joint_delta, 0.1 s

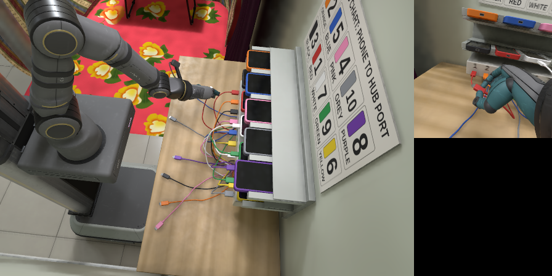R joints -27 16 5 137 19 -30 34, 444 237 102, 25 56 -79, 96 -24 13, 3, tips 16 27 91, 15 48 92, 5 38 53. Torso joints 527. Base. Camera 459 -325 832, -1 46 -89, 99 10 4

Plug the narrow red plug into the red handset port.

R412507467472801469357497t501508497i501492496m500500500 B500500500
